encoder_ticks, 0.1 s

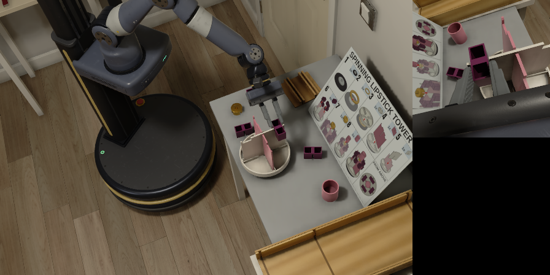R joints -8 54 73 104 -37 105, 723 -41 162, 62 -50 -60, -62 -78 1, 26. Torso joints 511. Base. Camera 1237 -880 1636, -39 39 -83, 85 51 -15
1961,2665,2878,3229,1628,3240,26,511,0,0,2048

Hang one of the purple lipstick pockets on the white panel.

1961,2675,2878,3215,1631,3257,0,511,0,0,2048
